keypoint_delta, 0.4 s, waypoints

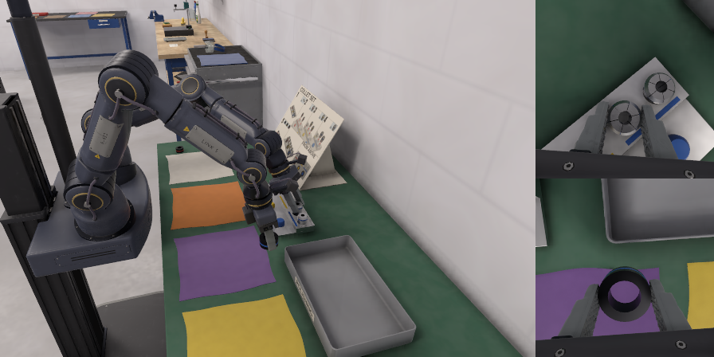R 1 629 751, 17 98 5, 28 0 -96, 49. L 95 682 977, 43 87 -23, -48 1 -88, 32. Base. Camera 1596, 0 51 86, 100 0 0

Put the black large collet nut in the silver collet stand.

R500500500503499490497499509 L500510500515500528485500472 B500500500
